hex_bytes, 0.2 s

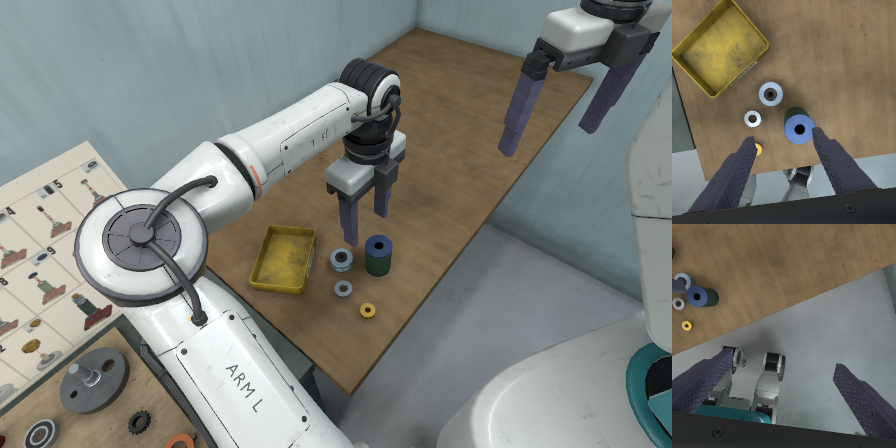R 290 342 428, 0 100 0, 95 0 32, 128. L 26 499 399, 0 100 1, 67 0 75, 72. Base. Camera 658, -4 78 63, 100 6 0

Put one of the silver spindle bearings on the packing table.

8008008008008008000008C5651670800800800889800800800
